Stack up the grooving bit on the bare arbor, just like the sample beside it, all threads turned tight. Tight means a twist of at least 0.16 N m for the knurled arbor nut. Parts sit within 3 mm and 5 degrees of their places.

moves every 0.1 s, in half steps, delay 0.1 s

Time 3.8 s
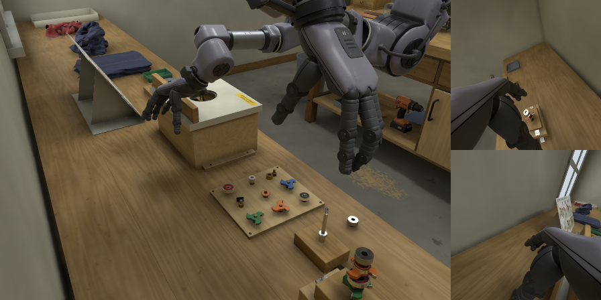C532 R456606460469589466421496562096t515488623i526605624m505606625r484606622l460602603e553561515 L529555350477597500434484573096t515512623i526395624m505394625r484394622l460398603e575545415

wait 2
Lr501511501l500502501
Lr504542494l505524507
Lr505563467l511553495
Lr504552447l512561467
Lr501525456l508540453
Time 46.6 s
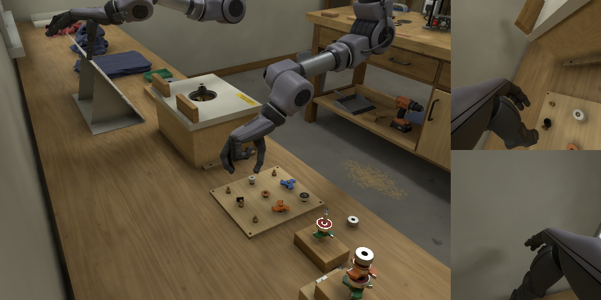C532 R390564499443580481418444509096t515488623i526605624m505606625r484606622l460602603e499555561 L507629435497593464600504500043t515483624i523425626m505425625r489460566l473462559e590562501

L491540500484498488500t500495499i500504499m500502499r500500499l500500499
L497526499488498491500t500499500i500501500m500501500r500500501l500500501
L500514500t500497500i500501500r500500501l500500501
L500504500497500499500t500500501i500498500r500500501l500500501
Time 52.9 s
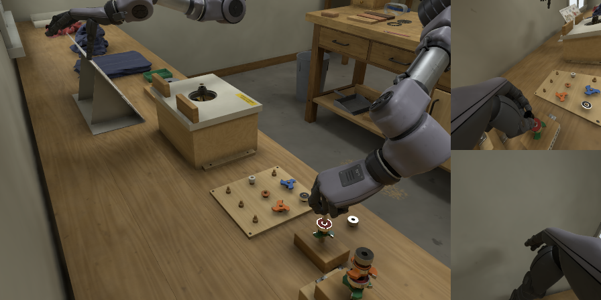C532 R390564499443580481418444509096t515488623i526605624m505606625r484606622l460602603e499555561 L551618390498597526600501501010t515464624i522437626m505441625r488457556l472460551e609533437

hold
L502514499
L502526499
L501532502
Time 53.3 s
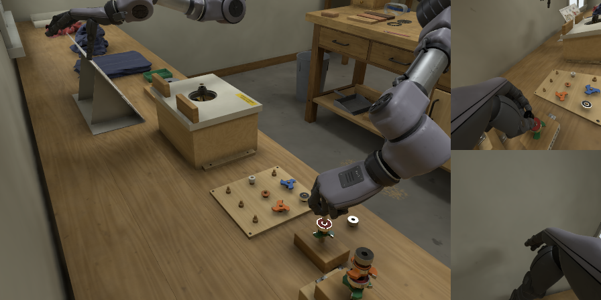C532 R390564499443580481418444509096t515488623i526605624m505606625r484606622l460602603e499555561 L551620389498596526600501501010t516464624i522437626m505442625r488457556l472460550e606535437

L500530500
L500526500
L500520500
hold
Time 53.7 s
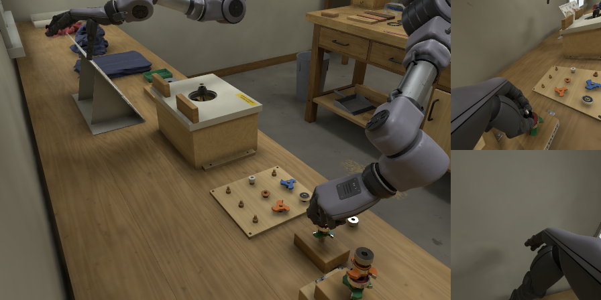C532 R390564499443580481418444509096t515488623i526605624m505606625r484606622l460602603e499555561 L551626390498596526600501501010t515464624i522437626m505442625r488457556l472460550e601538438

hold
hold
Lt500494499i500504499m500503499
L502500499t500499500i500501500m500501500
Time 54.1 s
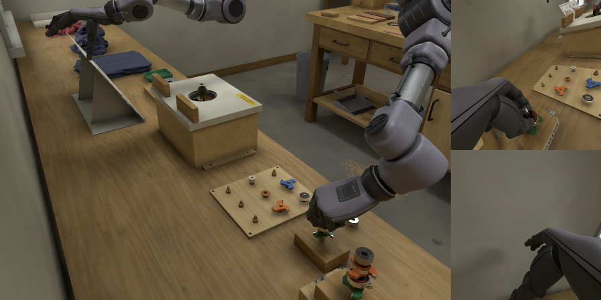C532 R390564499443580481418444509096t515488623i526605624m505606625r484606622l460602603e499555561 L551626390498597526600501501010t515465624i522437626m505442625r488457556l472460550e601538438

L502498499t500501500i500499500m500499500
L502496499i500499500
L502486499t500501500i500499500m500499500
L500474500t500501500i500499500m500498500
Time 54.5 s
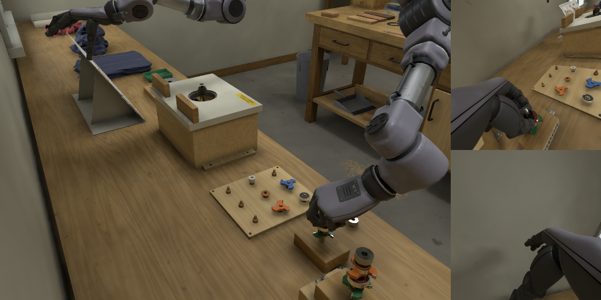C532 R390564499443580481418444509096t515488623i526605624m505606625r484606622l460602603e499555561 L551626389499597526600501501014t515466625i522435626m505441625r488457556l472460550e602537438

L500458500t500505500i500496500m500494500
L498448505498502501500t500509500i501492499m500490500r500502504l500501504
L488458529493506504500t500511500i501490499m500489500r500501505
L475480559486512508500t500512500i501490500m500489500r500501505l500501504
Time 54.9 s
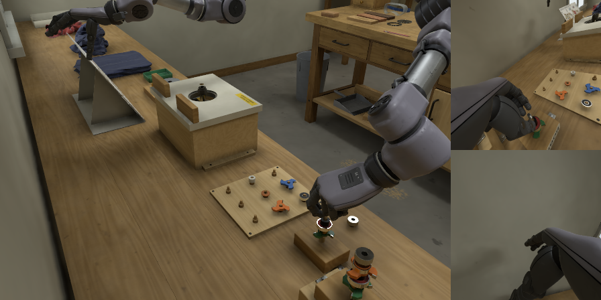C532 R390564499444580481418444509096t515488623i526605624m505606625r484606622l460602603e499555561 L550616390499597524600501500026t515472625i523430626m505433625r488458558l472460552e613531437

L468510579479520511500t500512500i501490500m500489500r500501506l500501504
L464528585475526513500t500512500i501490500m500489500l500501504
L463538586473528513500t500510500i501492500m500491500r500501504l500501504
L463540584471526509500i500496500r500501502l500501503
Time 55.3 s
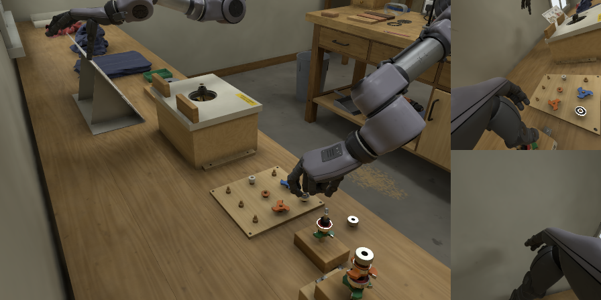C532 R390564499444580481418444509096t515488623i526605624m505606625r484606622l460602603e499555561 L543619406493599509598508483053t515487625i524417625m505419625r489459564l473461557e620535447

L465546578470526507500i500499500
L467552570470528507500i500501500
L473556551469528506500
L483554527469526506500
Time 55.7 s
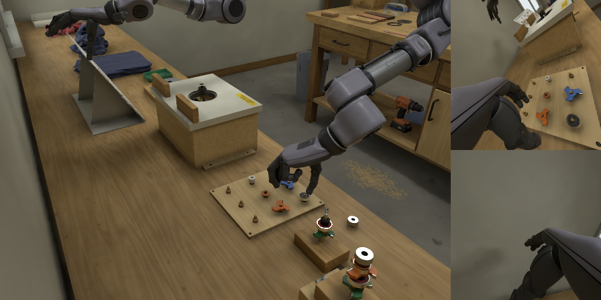C532 R390564499443580481418444509096t515488623i526605624m505606625r484606622l460602603e499555561 L536630422487598488592507462061t515491625i524415625m505416625r489460566l473462560e617547463

L491544509474522503500
L496532502479516500500
L497516499488508499500
hold
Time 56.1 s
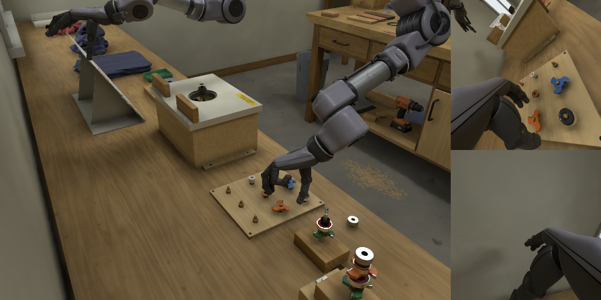C532 R390564499443580481418444509096t515488623i526605624m505606625r484606622l460602603e499555561 L534638423483595473586500448061t515491625i524415626m505416625r489460566l473462560e613552469

hold
L502500499500500500500
hold
hold
L497508495514500492500t500499500i500501500m500502500
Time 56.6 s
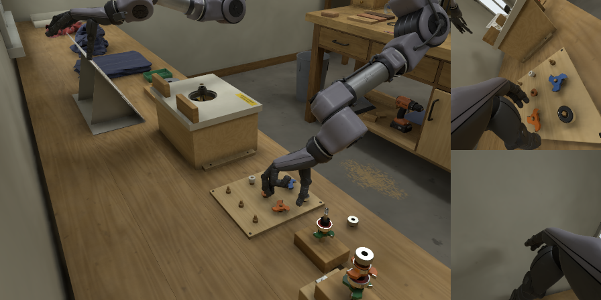C532 R390564499443580481418444509096t515488623i526605624m505606625r484606622l460602603e499555561 L534638423483595472585500448061t515491625i524415626m505416625r489460566l473462560e613552469

L493518490527500483500t500496500i500505500m500505500
L489518483534500479500
L492520489532500480500t500496500i500505500m500505500
L495516491522500486500t500496500i500505500m500505500
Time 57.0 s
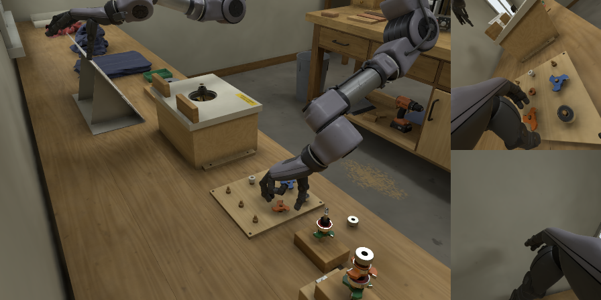C532 R390564499443580481418444509096t515488623i526605624m505606625r484606622l460602603e499555561 L533642422494599491585500448053t515488625i524420626m505420625r489460566l473462560e600554461

L496514497513500491500i500505500m500505500
Lt500496500i500505500m500505500
Lt500496500i499505500m500505500
Lt500496500i499505500m500505500
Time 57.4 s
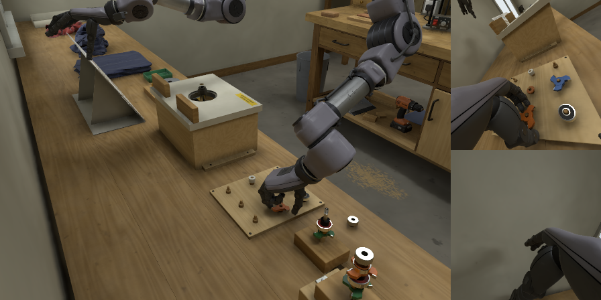C532 R390564499443580481418444509096t515488623i526605624m505606625r484606622l460602603e499555561 L532644421500600500585500448043t515484625i523425626m505426625r489460566l473462560e595554459

Lt500495500i499506500m500505500
Lt500495500i499506500m500505500
Lt500498500i500501500m500501500
Lt500493499i500503499m500502499l500500499
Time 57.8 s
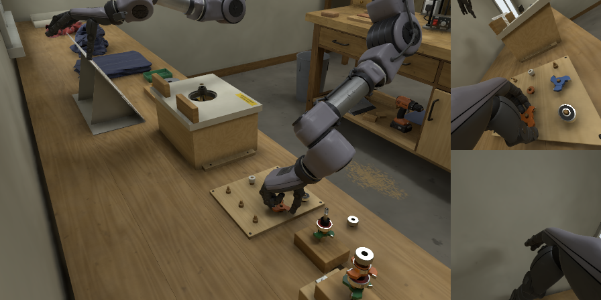C532 R390564499443580481418444509096t515488623i526605624m505606625r484606622l460602603e499555561 L532644421500600500585500448036t515481625i523430626m505430626r489460566l473462560e595554459

Lt500487497i500506498m500505498r500500497l500500497
Lt501483496i499509498m500508497
Lr500500497
Lt502484496i499510498m500509497r500500497l500500498
L500492500t502487497i499509498m500508498r500500497l500500498
